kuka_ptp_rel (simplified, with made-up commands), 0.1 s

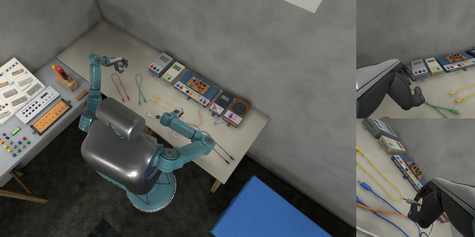R joints 55 30 -78 125 10 -106 80, 426 -112 112, 12 -14 -98, 99 -9 13, 1, tips 18 35 106, 19 56 108, 6 45 63. L joints 41 33 13 94 58 -99 13, 523 356 265, -1 -50 -87, -100 2 0, 9, tips 17 -30 106, 18 -64 108, 6 -43 74. Torso joints 375. Base. Camera -187 -461 1527, 38 22 -90, 45 -89 -3

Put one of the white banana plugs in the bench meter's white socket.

R: PTP_REL {A1 1.60, A2 2.80, A3 -1.39, A4 1.11, A5 0.51, A6 -0.45, A7 -1.83}
R: GRIP(0.0)
L: PTP_REL {A1 0.07, A2 0.00, A3 -0.04, A4 -0.04, A5 -0.01, A6 -0.01, A7 0.01}
L: GRIP(9.3)
